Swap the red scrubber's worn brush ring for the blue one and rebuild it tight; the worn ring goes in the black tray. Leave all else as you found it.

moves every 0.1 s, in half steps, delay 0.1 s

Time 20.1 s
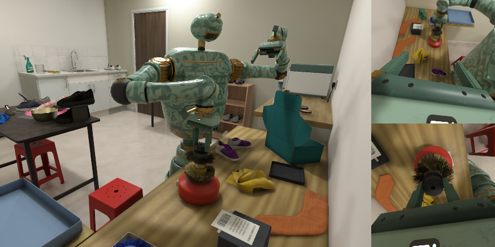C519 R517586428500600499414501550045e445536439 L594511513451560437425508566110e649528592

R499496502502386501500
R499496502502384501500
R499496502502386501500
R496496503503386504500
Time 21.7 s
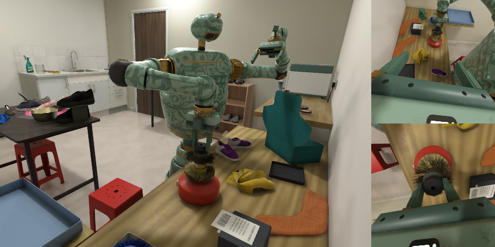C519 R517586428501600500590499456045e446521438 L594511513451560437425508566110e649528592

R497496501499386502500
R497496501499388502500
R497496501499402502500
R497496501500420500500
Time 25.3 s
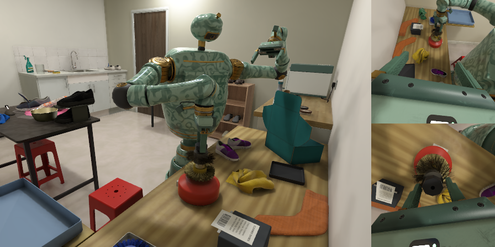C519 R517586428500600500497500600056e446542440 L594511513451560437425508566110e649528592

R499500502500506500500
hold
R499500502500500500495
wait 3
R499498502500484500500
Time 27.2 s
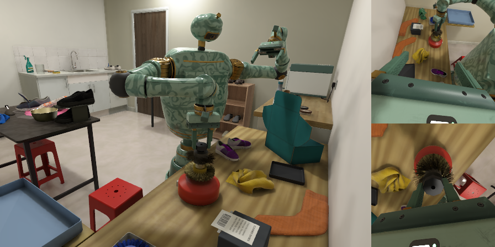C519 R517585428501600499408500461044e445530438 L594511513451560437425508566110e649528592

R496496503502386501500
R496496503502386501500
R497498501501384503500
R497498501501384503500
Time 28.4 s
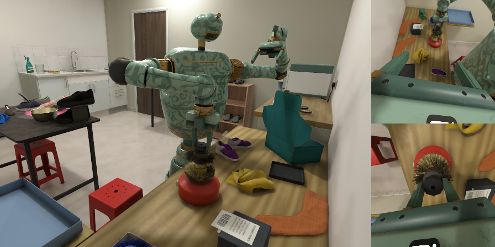C519 R517585428501600500597499476044e446519438 L594511513451560437425508566110e649528592

R497496501501384503500
R497498501499392502500
R497496501499410502500
R498496499499440502500
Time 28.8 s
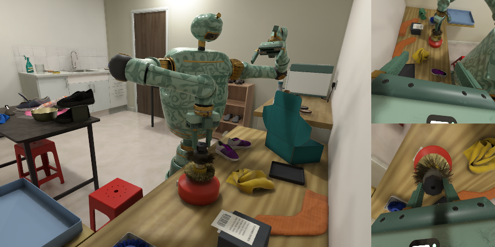C519 R517585428501600500585499552044e446516438 L594511513451560437425508566110e649528592

R498496499499470502500
hold
hold
R499498502500496500500
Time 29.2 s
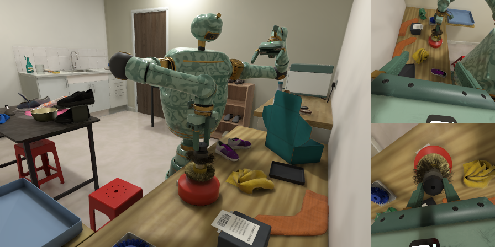C519 R517585428501600500573499568044e447516438 L594511513451560437425508566110e649528592

R497498501499498502514
R497498501499524502500
R500500500499558502500
R500500500500586500500
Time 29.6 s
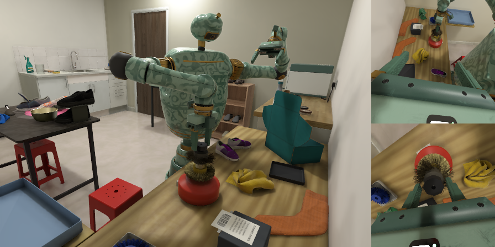C519 R517585428500600500580500560058e447516438 L594511513451560437425508566110e649528592

R500500500500604500500
R499500502500612500500
R499500502500614500500
R500498500498614499500
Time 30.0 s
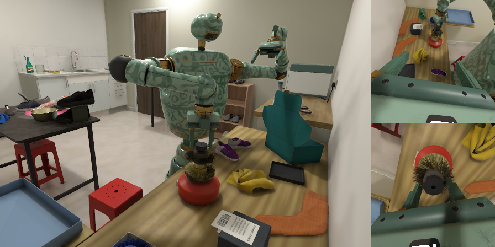C519 R517585428500600500599500490058e446519438 L594511513451560437425508566110e649528592

R500500500498612499500
R499500502500612500500
R499498502500612500500
R500498500500612500500
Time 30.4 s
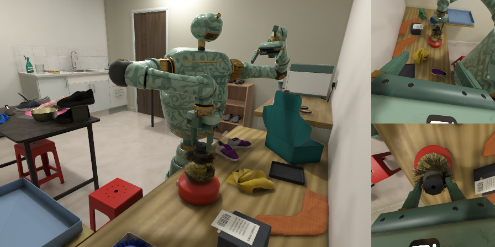C519 R517585428500600500560500420058e446523438 L594511513451560437425508566110e649528592

R500500500499612502500
R499500502499612502500
R499500502498614499500
R500498500498614499500
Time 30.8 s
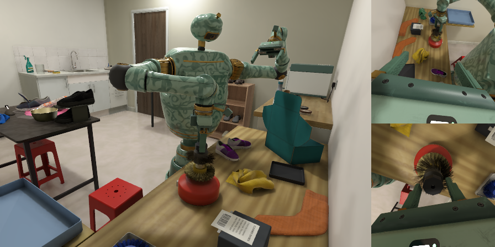C519 R517585428500600500483500402058e445526438 L594511513451560437425508566110e649528592

R500500500500612500500
R500500500499614502500
R499500502499612502500
R500498500498596499500
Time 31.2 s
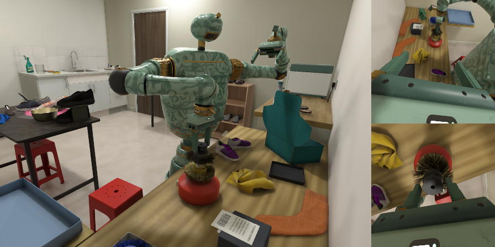C519 R517585428500600500416500445058e445530438 L594511513451560437425508566110e649528592

R499500502498578499482
R499500502500548500500
R500500500500522500500
R497500501500506500500
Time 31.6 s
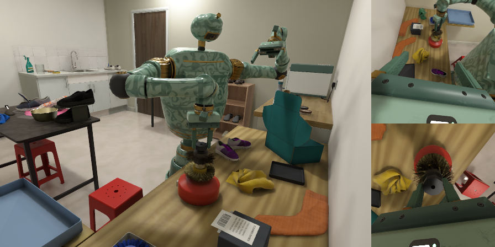C519 R517585428500600500401500490045e445532439 L594511513451560437425508566110e649528592

R497500501500500500494
hold
hold
R497498501500494500500
R497498501500470500500
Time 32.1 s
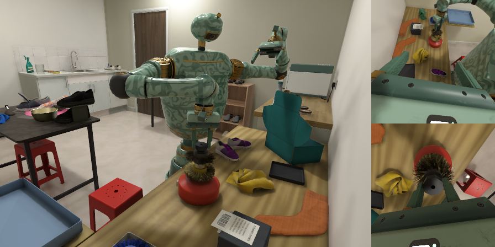C519 R517585428500600500400500491044e445532439 L594511513451560437425508566110e649528592

R497496501500442500500
R497496501500414500500
R497496501502394501500
R497496501502388501500
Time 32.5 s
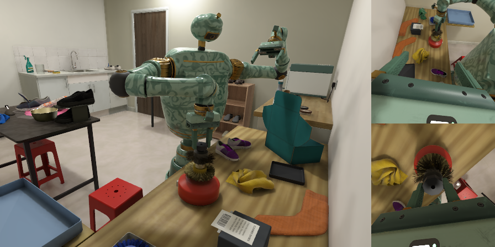C519 R517585428500600500415500448044e445529438 L594511513451560437425508566110e649528592

R497496501502384501500
R497496501502386501500
R497496501502384501500
R497496501502386501500
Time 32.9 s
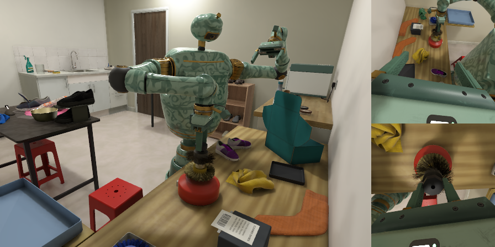C519 R517585428500600500480500402044e445525438 L594511513451560437425508566110e649528592

R499496502502384501500
R499496502502386501500
R499498502502386501500
R499496502502386501500
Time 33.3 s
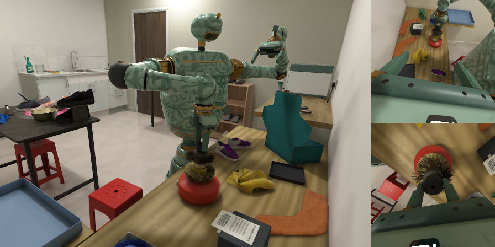C519 R517585428501600500559499419044e445522438 L594511513451560437425508566110e649528592

R497496501502388501500
R497498501501388503500
R497496501501388503500
R497498501501386503500
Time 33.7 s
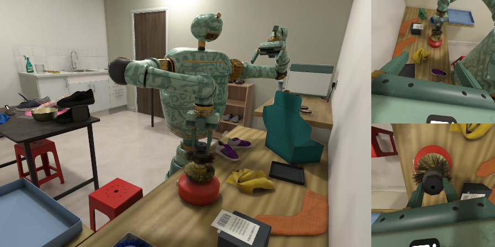C519 R517585428501600500599499488044e446519438 L594511513451560437425508566110e649528592

R497498501501390503500
R497496501501404503500
R497496501499422502500
R497498501500454500500
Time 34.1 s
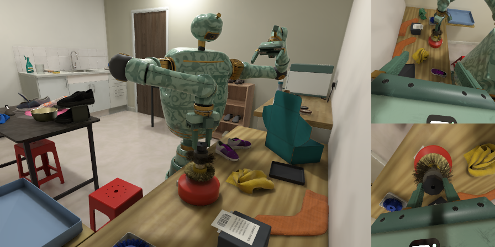C519 R517585428500600500585500552044e446516438 L594511513451560437425508566110e649528592

hold
hold
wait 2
R497498501
R497496501
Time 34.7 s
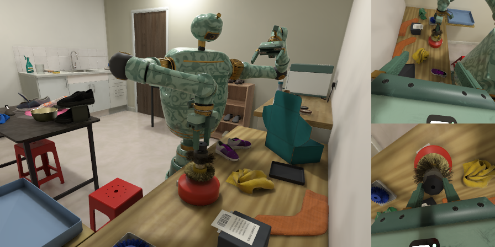C519 R517585428501600500573499568044e446516438 L594511513451560437425508566110e649528592

hold
hold
R499498502
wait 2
R499482502
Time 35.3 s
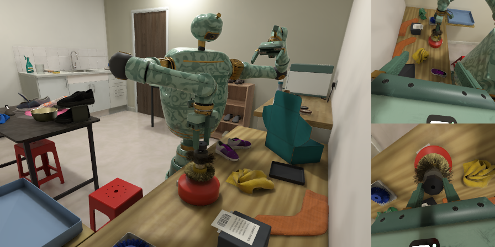C519 R517584428501600500573500568044e446515438 L594511513451560437425508566110e649528592

R499466502
R500458509500502500500
R502466522500506500500
R505494541499512502500
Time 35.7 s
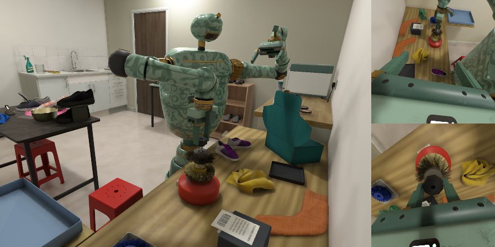C519 R517578429501600500574500567044e446512439 L594511513451560437425508566110e649528592

R509524561500518500500
R512546576500522500500
R513556583500526500500
R512566585500528500500
